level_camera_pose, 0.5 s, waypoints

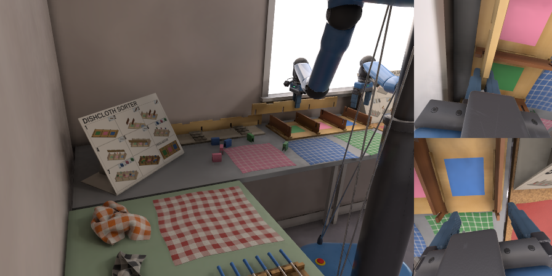R 842 498 1711, 0 100 0, 89 0 46, 93. L 497 511 1729, 0 100 0, 32 0 -95, 12. Base. Camera 629, 0 38 93, 100 0 0
R710624678500600500589500546093 L624628682500600500532500405012 B500500500

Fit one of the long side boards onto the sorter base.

L650629691500600500532500405000
